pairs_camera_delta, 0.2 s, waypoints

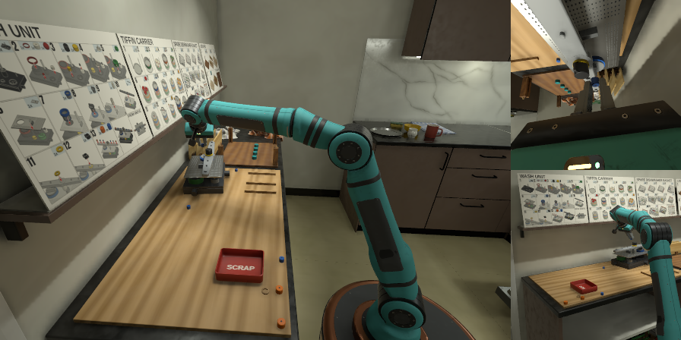R -233 -119 1141, -7 44 89, -100 1 -8, 14. Camera 579, 2 -91 -42

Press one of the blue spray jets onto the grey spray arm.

position x=+18 y=-21 z=+73 rotation rx=-3.3 ry=+1.1 rz=-0.1 grip=-7
